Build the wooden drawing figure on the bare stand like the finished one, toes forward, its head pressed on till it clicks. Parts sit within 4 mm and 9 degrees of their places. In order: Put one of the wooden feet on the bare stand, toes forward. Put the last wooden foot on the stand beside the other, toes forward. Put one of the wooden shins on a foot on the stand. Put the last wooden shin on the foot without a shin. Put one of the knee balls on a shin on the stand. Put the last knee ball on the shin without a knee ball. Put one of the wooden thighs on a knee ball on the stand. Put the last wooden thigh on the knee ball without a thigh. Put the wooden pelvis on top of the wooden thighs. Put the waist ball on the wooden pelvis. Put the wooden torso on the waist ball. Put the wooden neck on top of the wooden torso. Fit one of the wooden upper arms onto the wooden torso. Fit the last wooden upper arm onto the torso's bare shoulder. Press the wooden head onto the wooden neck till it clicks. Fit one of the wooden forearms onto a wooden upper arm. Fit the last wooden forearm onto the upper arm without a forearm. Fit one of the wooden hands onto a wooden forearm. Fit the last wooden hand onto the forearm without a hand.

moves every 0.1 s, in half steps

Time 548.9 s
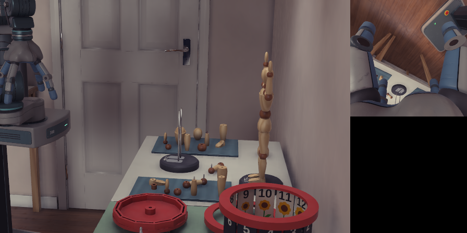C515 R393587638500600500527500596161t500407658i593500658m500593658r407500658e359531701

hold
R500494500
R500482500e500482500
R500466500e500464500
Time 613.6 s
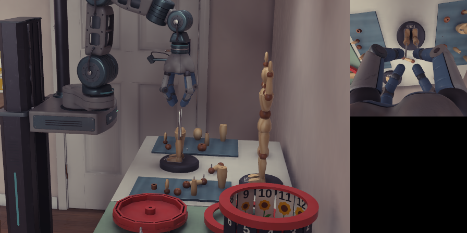C515 R509599678500600500585500553032t500475658i525500658m500525658r475500657e443514698

R483484576500520500500t500498500i502500500m500502500r497500501
R479514591500522502500
R478538597502524502500r498500500
R480558593502526500500
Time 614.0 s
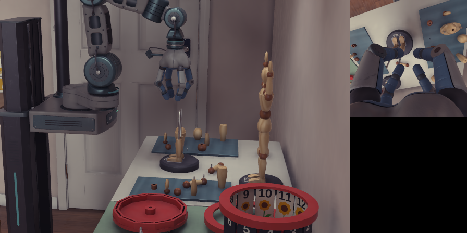C515 R505601696500600499592500539035t500473658i527500658m500527658r473500658e436514703

R480572585502526500500
R485584574502526502500e527498503
R487592563502526502500e548494496
R489598551500526500500e566496496
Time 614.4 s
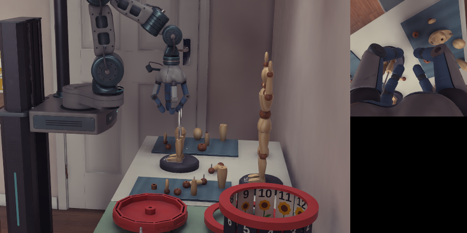C515 R501618712499600500598501520036t500473658i527500658m500527658r473500657e442514705

R493604540500526498500e582500506
R495606527502526498500e592512512
R497602515502524500500e590524517
R499580506502518500500e569528514
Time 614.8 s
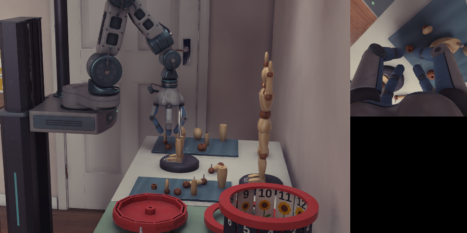C515 R500640719499600499600501502036t500473658i527500658m500527658r473500657e461516707

R500554502502512498500e544524509
R500526500502508498500e518512501
hold
hold
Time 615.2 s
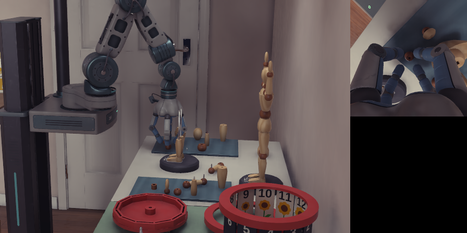C515 R500647719500600500600500495036t500473658i527500658m500527658r473500657e466519708

hold
hold
R502510500
R502520500
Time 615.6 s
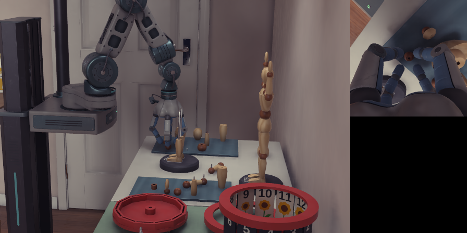C515 R500649719500600500600500495036t500473658i527500658m500527658r473500657e467520709

R500526500e519516505
R500522500e513516502
R498514500e506512501
Re498504498
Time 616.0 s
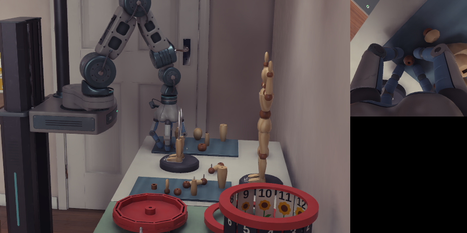C515 R500653719500600500600500495036t500473658i527500658m500527658r473500657e470523709

R500502500
hold
hold
Rt500505500i494500500m500494500r504500500
hold
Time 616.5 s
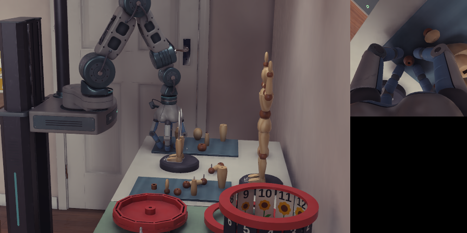C515 R500653719500600500600500495035t500473658i526500658m500527658r474500657e470523709

Rt500505500r504500500
Rt500506500i494500500m500494500r505500501
Rt500505500i494500500m500494500r504500501
Rt500506500i494500500m500494500r505500500
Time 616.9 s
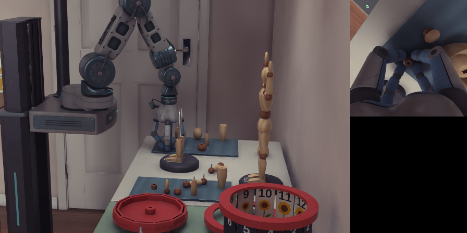C515 R500653719500600500600500495021t500480658i519500658m500521658r479500658e470523709

Rt500501499i497500499m500498499r506500499
Rt500503498i495500497m500494496r506500497
Rt500506497i491500495m500489494r510500495
Rt500508496i487500493m500486493r513500493
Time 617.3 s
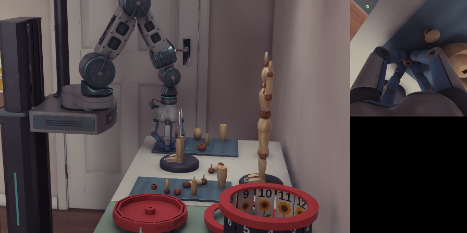C515 R500653719500600500600500495018t500482657i518500657m500518657r481500658e470523709

Rr512500494
hold
hold
R502482500
